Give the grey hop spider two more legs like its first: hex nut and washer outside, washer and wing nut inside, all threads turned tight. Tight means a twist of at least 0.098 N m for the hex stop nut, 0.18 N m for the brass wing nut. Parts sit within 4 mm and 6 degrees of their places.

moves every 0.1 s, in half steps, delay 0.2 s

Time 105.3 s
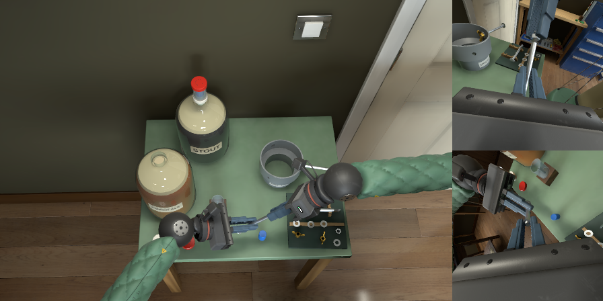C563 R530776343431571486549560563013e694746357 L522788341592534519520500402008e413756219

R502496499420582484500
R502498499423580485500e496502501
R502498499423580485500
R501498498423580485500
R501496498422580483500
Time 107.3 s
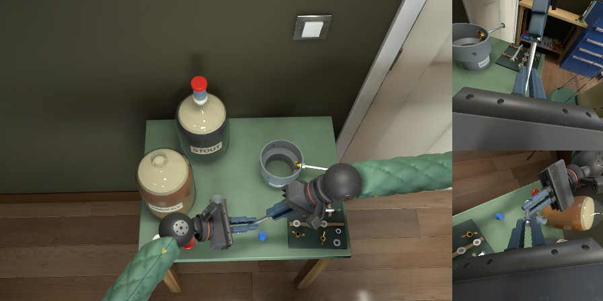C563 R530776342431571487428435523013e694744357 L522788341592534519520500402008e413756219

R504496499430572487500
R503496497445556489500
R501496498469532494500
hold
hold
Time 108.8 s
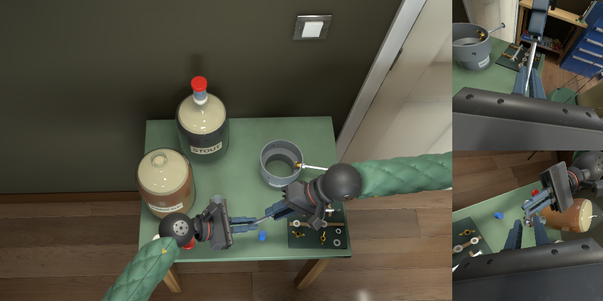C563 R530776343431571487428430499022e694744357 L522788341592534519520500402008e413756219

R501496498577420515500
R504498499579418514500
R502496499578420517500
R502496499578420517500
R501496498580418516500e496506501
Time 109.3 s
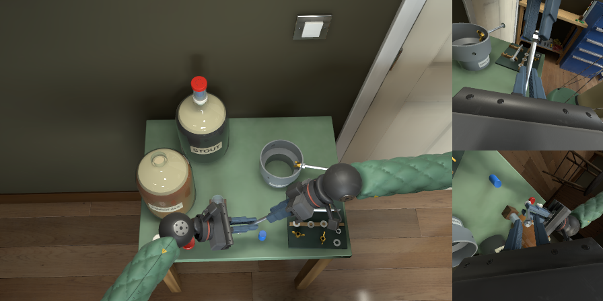C563 R530776343431571487471456415022e694744357 L522788341592534519520500402008e413756219

R503496497580420516500
R503498497580418516500
R501498498577420515500
R502498499578420517500e490504501
R502498499580420516500
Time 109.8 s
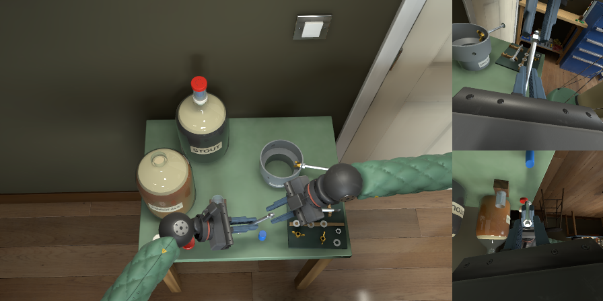C563 R530776342431571486542524412022e694745357 L522788341592534519520500402008e413756219

R504496499580420516500
R503496497577420515500
R503498497577420515500
R501498498577420515500
R501496498578420517500e490504501
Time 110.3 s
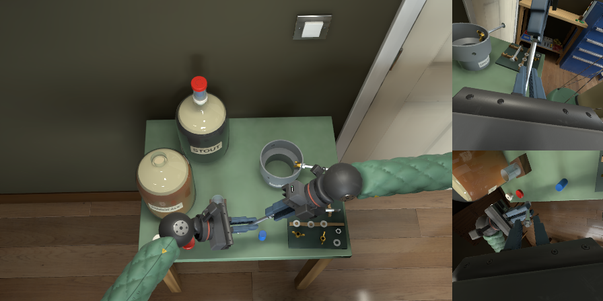C563 R530776343431571486572569494022e694745357 L522788341592534519520500402008e413756219

R502496499578420517500
R504496499573426514500
R503498497564436512478
R501498498522478504500
R502498499474526495500
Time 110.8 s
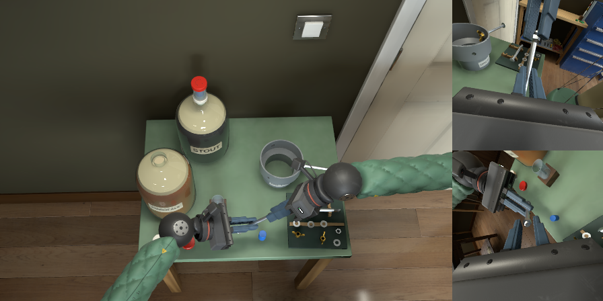C563 R530776343431571486535550580022e694746357 L522788341592534519520500402008e413756219

R502496499442560488500e494500502
R502496499429574485500
R501496498423580485500
R502498499423580485500e496504501
R502498499421582486500
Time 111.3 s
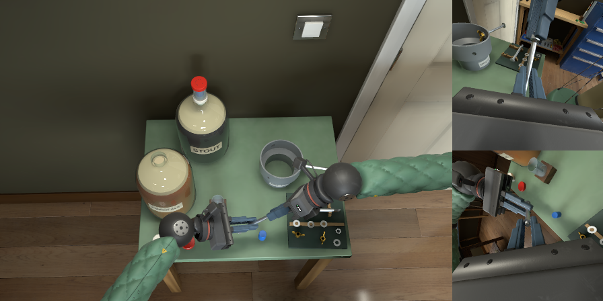C563 R530776343431571486553562558013e694746357 L522788341592534519520500402008e413756219

R502496499423582485500
R502496499423580485500
R502496499421582486500e492502500
R502498499421582486500
R502496499422582483500
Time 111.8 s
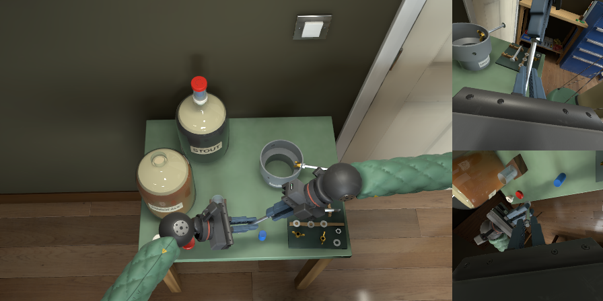C563 R530776342431571486570561462013e694746357 L522788341592534519520500402008e413756219

R504500499423580485500
R502498499423582485500e496504501
R504498499423582485500
R502496499422580483500e492498502
R502498499420582484500
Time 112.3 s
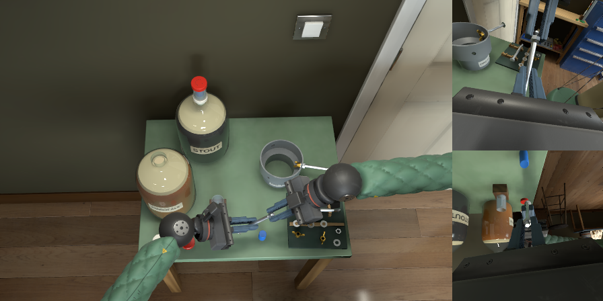C563 R530776343430571486520501402013e694745357 L522788341592535519520500402008e413756219

R502498499422582483500
R503498497423582485500
R503498497423580485500e496500501
R504498499423580485500
R502496499422580483500
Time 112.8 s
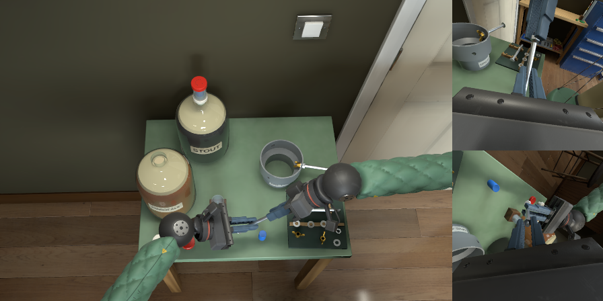C563 R530776343431571486451440437013e694745357 L522788341592534519520500402008e413756219

R501498498422580483500
R501498498422580483500
R503498497422582483500
R504496499422582483500e494498502
R502496499425576485500
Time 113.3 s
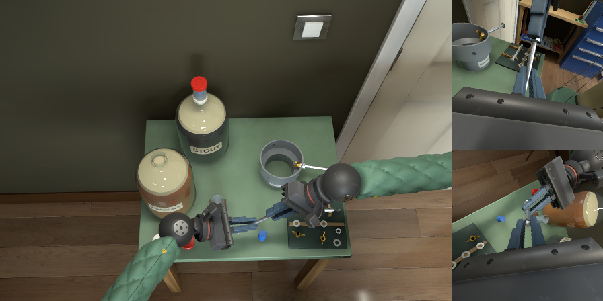C563 R530776343431571486429437530013e694745357 L522788341592534519520500402008e413756219

R501496498433568486500
R501498498454550491500
R501498498480522495500
hold
R502496499500500500500
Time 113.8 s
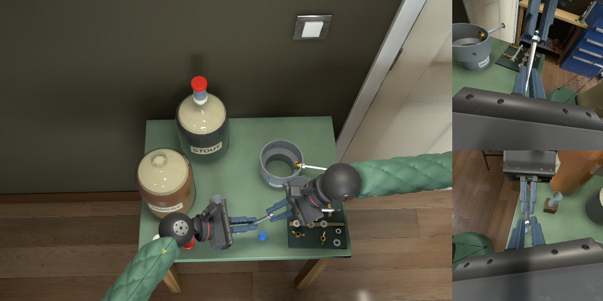C563 R530776342431571486464483592013e694744358 L522788341592534519520500402008e413756219

R504496499500500500510
R504498499516484504509
R501498498540460507500
R501498498560440512500e490504501
R501496498571428515500
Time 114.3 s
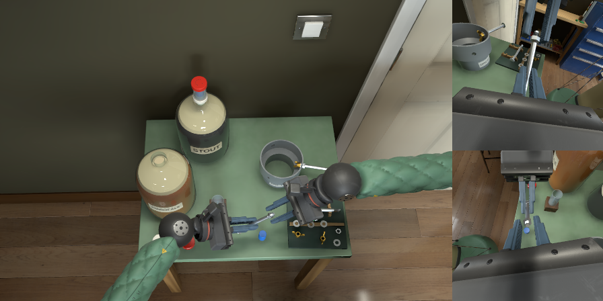C563 R530776343431571486463482591022e694744357 L522788341592534519520500402008e413756219

R504496499575422515500
R504498499578420517500
R502496499578422517500e496502501
R501498498580420516500
R501496498579420514500
